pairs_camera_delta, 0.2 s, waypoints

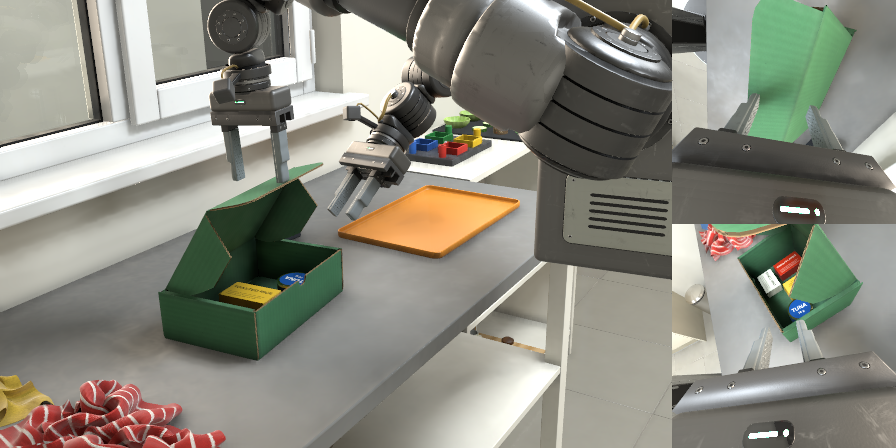R 14 -24 1290, -52 81 -28, -65 -16 75, 35. L -110 -74 1150, 10 95 31, -87 -6 48, 66. Base. Camera 547, -4 -94 -34

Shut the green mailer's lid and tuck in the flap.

R: position x=+2 y=+10 z=-1 rotation rx=+1.3 ry=-14.6 rz=-2.5 | L: position x=+0 y=+0 z=+0 grip=+1 | base forward=+0 left=+0 turn_left=+0.0
